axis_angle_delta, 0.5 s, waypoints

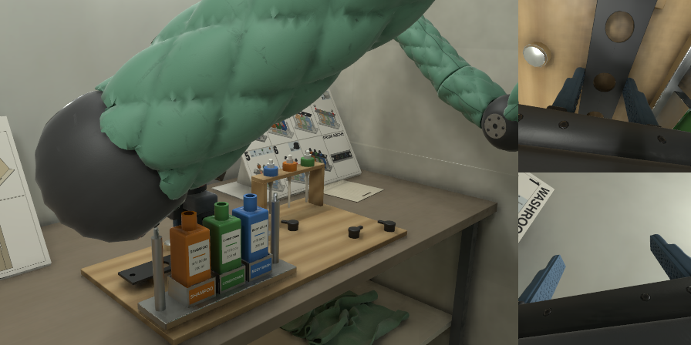R 937 -289 467, 60 76 -25, -18 44 88, 110. L 731 223 36, 1 0 -100, -100 2 -1, 49. Base. Camera 7 753 444, 69 -67 -28, -70 -72 0

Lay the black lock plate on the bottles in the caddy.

right position: 0.0 0.0 0.0
left position: -2.1 0.4 9.3; rotation: -0.11 0.99 -0.01 0.1; gripper: 3.9
base: 0.0 0.0 0.0
